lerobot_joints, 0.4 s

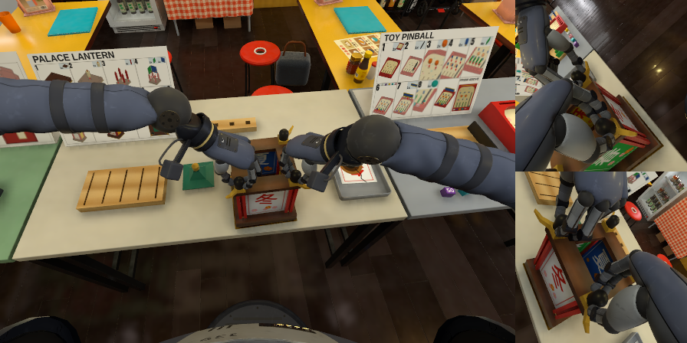R joints 58 50 -72 129 51 -65 33, 431 -88 218, 0 0 -100, 71 70 0, 17, tips 15 30 124, 24 61 125, 7 63 126, -10 41 57, -22 41 52. L joints 93 41 -108 115 100 -40 -25, 414 41 218, 0 0 -100, 2 100 0, 18, tips 16 -30 124, 24 -63 125, 6 -62 125, -10 -41 57, -22 -41 52. Torso joints 794. Base. Head 0 56. Camera 121 -1 693, 56 0 -83, 0 -100 0
{"right_j1.pos": 58.5, "right_j2.pos": 49.8, "right_j3.pos": -71.8, "right_j4.pos": 129.0, "right_j5.pos": 51.0, "right_j6.pos": -65.3, "right_j7.pos": 33.1, "right_grip.pos": 18, "right_thumb_x.pos": 15.1, "right_thumb_y.pos": 29.9, "right_thumb_z.pos": 124.2, "right_index_x.pos": 24.2, "right_index_y.pos": 61.4, "right_index_z.pos": 125.5, "right_middle_x.pos": 6.7, "right_middle_y.pos": 62.5, "right_middle_z.pos": 125.6, "right_ring_x.pos": -10.2, "right_ring_y.pos": 41.1, "right_ring_z.pos": 56.9, "right_little_x.pos": -21.7, "right_little_y.pos": 41.1, "right_little_z.pos": 51.7, "left_j1.pos": 92.6, "left_j2.pos": 40.9, "left_j3.pos": -108.2, "left_j4.pos": 115.2, "left_j5.pos": 99.9, "left_j6.pos": -39.5, "left_j7.pos": -25.2, "left_grip.pos": 18, "left_thumb_x.pos": 15.6, "left_thumb_y.pos": -29.7, "left_thumb_z.pos": 123.8, "left_index_x.pos": 23.6, "left_index_y.pos": -62.5, "left_index_z.pos": 125.2, "left_middle_x.pos": 5.9, "left_middle_y.pos": -62.1, "left_middle_z.pos": 124.7, "left_ring_x.pos": -10.2, "left_ring_y.pos": -41.5, "left_ring_z.pos": 56.6, "left_little_x.pos": -21.6, "left_little_y.pos": -41.1, "left_little_z.pos": 51.7, "t1.pos": 793.8, "forward.pos": 0.0, "left.pos": 0.0, "turn_left.pos": 0.0, "pan.pos": -0.1, "tilt.pos": 56.1}

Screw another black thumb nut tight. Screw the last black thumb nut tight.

{"right_j1.pos": 54.1, "right_j2.pos": 36.4, "right_j3.pos": -71.4, "right_j4.pos": 132.7, "right_j5.pos": 28.1, "right_j6.pos": -100.5, "right_j7.pos": 77.7, "right_grip.pos": 2, "right_thumb_x.pos": 17.3, "right_thumb_y.pos": 41.7, "right_thumb_z.pos": 121.2, "right_index_x.pos": 22.9, "right_index_y.pos": 55.2, "right_index_z.pos": 123.6, "right_middle_x.pos": 6.3, "right_middle_y.pos": 55.9, "right_middle_z.pos": 123.1, "right_ring_x.pos": -10.2, "right_ring_y.pos": 43.1, "right_ring_z.pos": 55.9, "right_little_x.pos": -21.6, "right_little_y.pos": 42.1, "right_little_z.pos": 50.7, "left_j1.pos": 81.9, "left_j2.pos": 31.6, "left_j3.pos": -93.5, "left_j4.pos": 98.1, "left_j5.pos": 117.7, "left_j6.pos": -71.0, "left_j7.pos": -75.5, "left_grip.pos": 3, "left_thumb_x.pos": 15.8, "left_thumb_y.pos": -40.1, "left_thumb_z.pos": 121.3, "left_index_x.pos": 22.5, "left_index_y.pos": -55.5, "left_index_z.pos": 123.2, "left_middle_x.pos": 5.9, "left_middle_y.pos": -58.2, "left_middle_z.pos": 123.1, "left_ring_x.pos": -10.2, "left_ring_y.pos": -43.5, "left_ring_z.pos": 55.6, "left_little_x.pos": -21.3, "left_little_y.pos": -41.3, "left_little_z.pos": 51.4, "t1.pos": 794.5, "forward.pos": 0.0, "left.pos": 0.0, "turn_left.pos": 0.0, "pan.pos": -0.1, "tilt.pos": 56.1}
